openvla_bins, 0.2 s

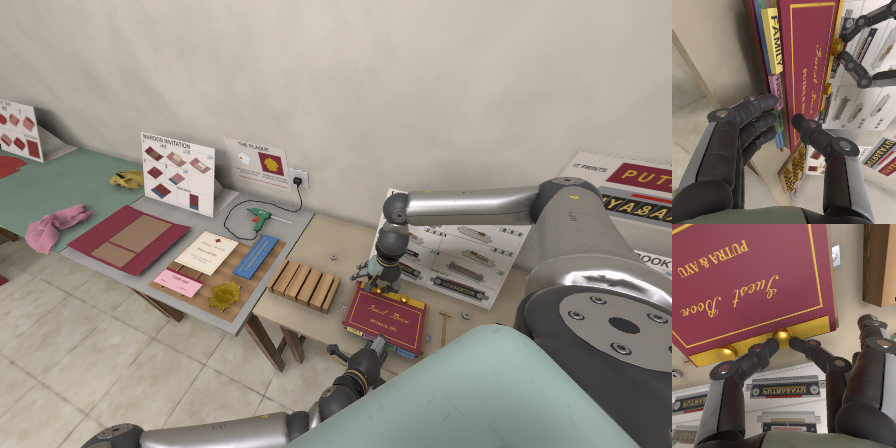R 137 196 739, 0 68 73, -82 -42 39, 10, tips 0 -15 143, 23 86 141, 0 13 145, -23 90 139. L 117 328 639, 49 -7 87, 36 -89 -27, 16, tips 0 18 144, 23 -16 147, 0 -16 147, -23 -16 146. Base. Head -26 46. Camera 756, 0 -69 -72

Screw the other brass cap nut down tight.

128 128 128 128 184 187 26 128 127 128 128 132 126 128 129 129 128 132 125 128 128 128 128 128 128 33 128 128 128 128 128 128 128 128 128 128 128 128 128 128 128 128 128
